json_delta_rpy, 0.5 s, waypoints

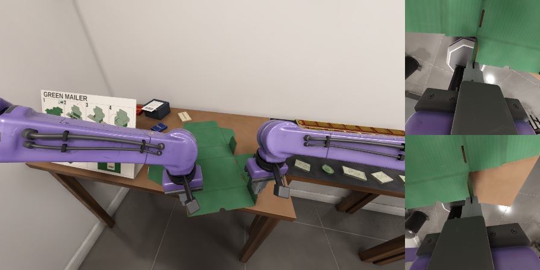R 383 -190 71, 1 0 -100, 11 -99 0, 2. L 358 34 72, 0 0 -100, 11 -99 0, 2. Base. Camera 136 -5 495, 78 -4 -63, -5 -100 0

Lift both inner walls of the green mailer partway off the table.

{"right": {"position": {"x": -11.3, "y": -11.2, "z": 10.5}, "rotation": {"roll": 0.0, "pitch": 0.1, "yaw": -2.3}, "grip": 0.04}, "left": {"position": {"x": 0.1, "y": -10.0, "z": 11.4}, "rotation": {"roll": 0.1, "pitch": 0.1, "yaw": -2.3}, "grip": 0.04}}
